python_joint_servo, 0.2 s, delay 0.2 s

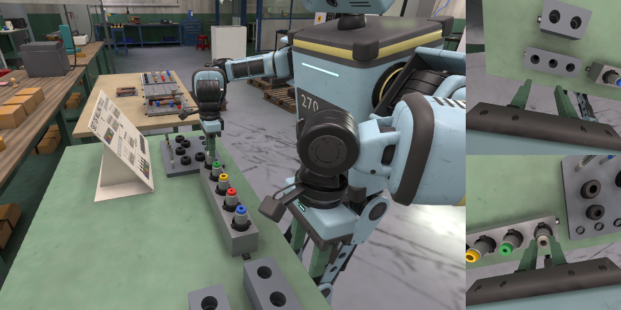R joints 87 40 -82 115 -102 93 -105, 397 -155 974, 0 0 -100, 0 -100 0, 25. L joints 131 76 -119 117 -84 87 -142, 378 401 1058, 0 0 -100, -1 -100 0, 46. Torso joints 499. Base. Camera 592 655 1413, -28 -83 -48, -95 32 1
right.servo_j([1.514, 0.696, -1.436, 2.014, -1.774, 1.622, -1.840])
right.gripper.move(0.025)
left.servo_j([2.288, 1.329, -2.069, 2.034, -1.468, 1.516, -2.479])
left.gripper.move(0.046)
torso.move(0.499)
base.move(0.000, 0.000, 0.000)

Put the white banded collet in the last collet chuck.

right.servo_j([1.511, 0.696, -1.438, 2.016, -1.780, 1.620, -1.838])
right.gripper.move(0.000)
